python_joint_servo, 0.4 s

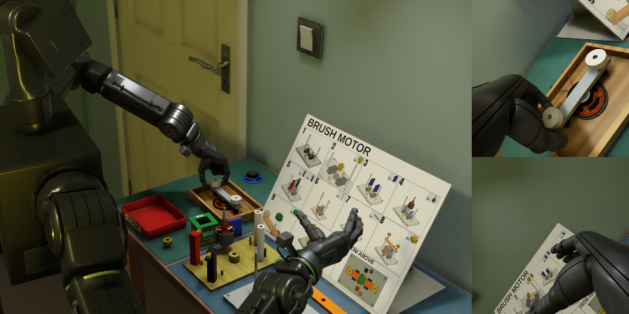R joints -6 52 -3 125 35 -6 114, 505 -220 250, 42 89 16, 90 -43 1, 81, tips 13 -10 103, 18 89 104, 3 90 105, -11 90 102, -24 88 86. L joints 101 66 -126 108 56 -37 50, 521 306 51, -3 1 -100, -98 18 3, 21, tips 12 -16 104, 12 -63 105, 5 -36 61, -8 -33 52, -19 -33 48. Torso joints 671. Base. Camera -98 -1059 884, 40 80 -45, 90 -45 0
right.servo_j([-0.100, 0.912, -0.045, 2.175, 0.608, -0.105, 1.981])
right.gripper.move(0.081)
right.move_thumb(0.013, -0.010, 0.103)
right.move_index(0.018, 0.089, 0.104)
right.move_middle(0.003, 0.090, 0.105)
right.move_ring(-0.011, 0.090, 0.102)
right.move_little(-0.024, 0.088, 0.086)
left.servo_j([1.764, 1.160, -2.197, 1.882, 0.986, -0.639, 0.872])
left.gripper.move(0.021)
left.move_thumb(0.012, -0.016, 0.104)
left.move_index(0.012, -0.063, 0.105)
left.move_middle(0.005, -0.036, 0.061)
left.move_ring(-0.008, -0.033, 0.052)
left.move_little(-0.019, -0.033, 0.048)
torso.move(0.671)
base.move(0.000, 0.000, 0.000)

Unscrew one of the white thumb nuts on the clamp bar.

right.servo_j([-0.099, 0.912, -0.044, 2.177, 0.609, -0.108, 1.982])
left.servo_j([1.570, 1.146, -1.942, 1.573, 2.073, -0.704, -0.861])
left.move_thumb(0.012, -0.015, 0.104)
left.move_middle(0.005, -0.036, 0.062)
left.move_ring(-0.008, -0.033, 0.056)
left.move_little(-0.018, -0.033, 0.049)
torso.move(0.670)
